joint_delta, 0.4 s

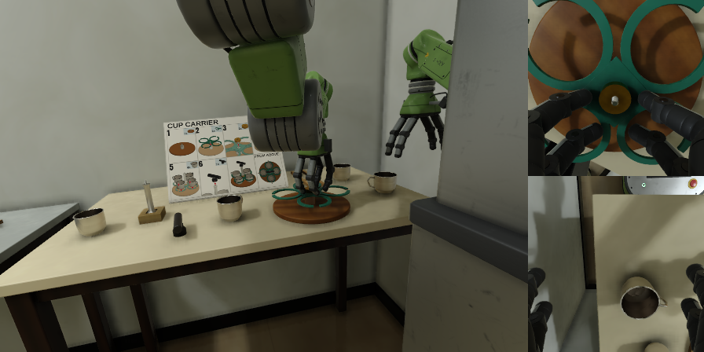R joints 16 -40 69 87 111 159 5, 366 -278 942, 0 0 -100, 0 100 0, 126, tips 18 -74 147, 18 74 147, -18 74 147, -18 -74 147. L joints -30 -21 53 74 130 134 -78, 394 14 864, 0 0 -100, 52 -86 0, 42, tips 18 28 147, 18 -30 147, -18 -20 146, -18 21 146. Torso joints 762. Base. Camera -211 277 1080, 95 -19 -26, -22 -97 -8

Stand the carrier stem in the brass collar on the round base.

R500499500501500500500484t500512500i500488500m500488500r500512500 L502488533498474537478493t500497500i500505500m500495500r500504500 B500500500
